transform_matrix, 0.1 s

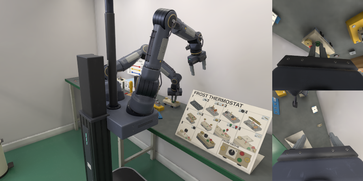R 487 -239 362, 34 -3 -94, 90 -26 34, 84. L 559 6 57, 25 25 -93, -72 69 -1, 13. Base. Camera -572 -877 612, 60 73 -31, 77 -64 0
right matrix: 0.258 0.904 0.342 0.487 0.964 -0.265 -0.026 -0.239 0.067 0.336 -0.939 0.362; gripper: 0.084
left matrix: -0.646 -0.721 0.251 0.559 -0.675 0.693 0.254 0.006 -0.357 -0.006 -0.934 0.057; gripper: 0.013
base: 0.000 0.000 0.000

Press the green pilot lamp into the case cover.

right matrix: 0.258 0.904 0.341 0.488 0.964 -0.265 -0.026 -0.239 0.066 0.335 -0.940 0.362
left matrix: -0.650 -0.719 0.245 0.559 -0.675 0.695 0.249 0.007 -0.349 -0.004 -0.937 0.042; gripper: 0.008
